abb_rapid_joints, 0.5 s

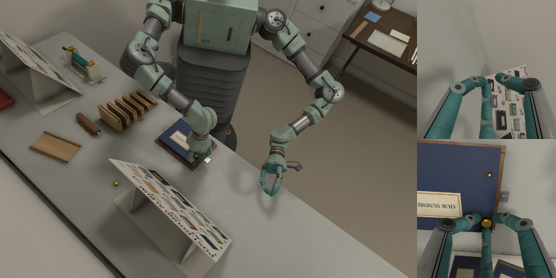R joints 96 8 -117 84 -103 77 -160, 514 -7 51, 0 -1 -100, 86 51 0, 25, tips 0 -21 147, 18 10 146, -18 10 147. L joints 55 55 -93 99 117 52 120, 643 285 89, 98 -17 -8, 11 16 98, 12, tips 0 27 147, 8 -4 147, -5 -3 145. Torso joints 359. Base. Camera 1060 -15 968, -57 4 -82, -10 99 12
T_ROB_R: MoveAbsJ [95.6,7.7,-117.0,83.7,-102.9,76.7,-159.7], vmax, fine, tool0;
T_ROB_R: g_MoveTo 25.1;
T_ROB_R: Set_thumb [0.0,-20.7,146.6];
T_ROB_R: Set_index [17.8,10.3,146.5];
T_ROB_R: Set_middle [-17.7,10.1,146.8];
T_ROB_L: MoveAbsJ [55.3,54.5,-92.7,98.8,117.4,52.4,119.7], vmax, fine, tool0;
T_ROB_L: g_MoveTo 12.0;
T_ROB_L: Set_thumb [0.0,26.6,146.5];
T_ROB_L: Set_index [8.4,-4.4,147.1];
T_ROB_L: Set_middle [-5.3,-2.6,144.9];
Set_torso [358.9];
Set_base [0.0,0.0,0.0];

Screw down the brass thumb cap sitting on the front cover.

T_ROB_R: MoveAbsJ [95.1,7.8,-116.3,83.4,-103.5,77.7,-147.0], vmax, fine, tool0;
T_ROB_R: g_MoveTo 11.5;
T_ROB_R: Set_thumb [0.0,-12.8,146.7];
T_ROB_R: Set_index [12.0,7.2,146.6];
T_ROB_R: Set_middle [-10.3,5.8,147.0];
T_ROB_L: g_MoveTo 10.0;
T_ROB_L: Set_index [6.8,-4.4,146.6];
T_ROB_L: Set_middle [-4.0,-2.4,144.4];
Set_base [0.1,0.0,0.0];
